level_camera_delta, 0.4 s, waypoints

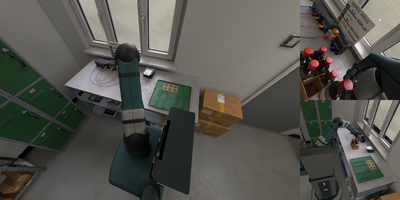R -153 642 776, 1 100 0, -13 0 99, 20, tips 15 29 124, 24 64 125, 7 64 125. Base. Head -72 54. Camera 1606, 0 81 58, 100 0 0

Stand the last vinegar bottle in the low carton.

R460503501500494501485t502523492i498488496m499488495 B500500500
